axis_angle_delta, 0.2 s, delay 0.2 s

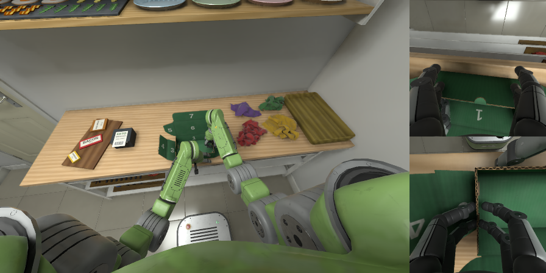R 548 -118 908, 0 0 -100, 0 100 0, 8, tips 18 -9 144, 18 14 144, -18 7 144, -18 -8 144. L 447 -11 905, 24 -12 -96, 1 99 -12, 126, tips 18 74 147, 18 -74 147, -18 -73 147, -18 74 147. Base. Camera 104 -9 1659, 56 -7 -83, -13 -99 0

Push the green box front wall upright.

right position: -0.1 0.0 -0.1; rotation: 0.15 0.99 0.00 0.2; gripper: 0.0; thumb: 0.0 2.7 -1.3; index: 0.0 -2.0 -1.0; middle: 0.0 -1.1 -0.6; ring: 0.0 1.0 -0.6
left position: 0.0 0.0 0.0; rotation: 0.12 -0.28 0.95 0.3; thumb: 0.0 0.0 0.0; index: 0.0 0.0 0.0; middle: 0.0 -0.2 0.0; ring: 0.0 -0.1 0.0
base: 0.0 0.0 0.0
